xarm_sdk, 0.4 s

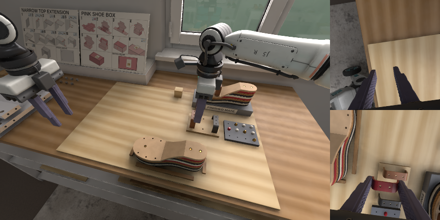R 532 -39 108, 1 0 -100, 100 -6 1, 60. L 387 399 152, 0 0 -100, 100 -6 0, 40. Base. Camera 150 15 480, 70 13 -70, 19 -98 0
right.set_servo_cartesian([531.7, -39.4, 108.3, 179.6, 0.2, 86.7])
right.set_gripper_position(400)
left.set_servo_cartesian([387.3, 398.8, 151.5, -180.0, 0.0, 86.8])
left.set_gripper_position(263)
base.move(0.0, 0.0, 0.0)

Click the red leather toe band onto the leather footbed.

right.set_servo_cartesian([474.8, 34.7, 108.6, 179.9, 0.2, 86.7])
right.set_gripper_position(337)
